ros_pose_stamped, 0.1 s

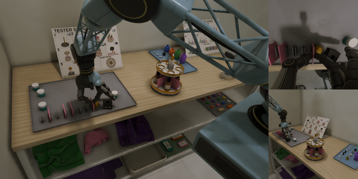R 701 287 56, -1 -9 -100, -18 -98 10, 0, tips 0 -12 175, 30 106 170, 0 10 177, -30 108 171. Camera 40 601 684, 60 -53 -60, -60 -79 10
pose: {position: {x: 0.7011, y: 0.2870, z: 0.0555}, orientation: {x: 0.995, y: -0.092, z: -0.002, w: 0.048}}
gripper: {position: 0.0000}
thumb: {thumb_x: 0.0000, thumb_y: -0.0121, thumb_z: 0.1752}
index: {index_x: 0.0303, index_y: 0.1063, index_z: 0.1702}
middle: {middle_x: 0.0000, middle_y: 0.0097, middle_z: 0.1773}
ring: {ring_x: -0.0303, ring_y: 0.1075, ring_z: 0.1706}

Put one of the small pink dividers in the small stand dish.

pose: {position: {x: 0.7012, y: 0.2823, z: 0.0807}, orientation: {x: 0.995, y: -0.093, z: -0.002, w: 0.048}}
gripper: {position: 0.0004}
thumb: {thumb_x: 0.0000, thumb_y: -0.0018, thumb_z: 0.1708}
index: {index_x: 0.0303, index_y: 0.0983, index_z: 0.1747}
middle: {middle_x: 0.0000, middle_y: -0.0063, middle_z: 0.1698}
ring: {ring_x: -0.0303, ring_y: 0.1067, ring_z: 0.1705}
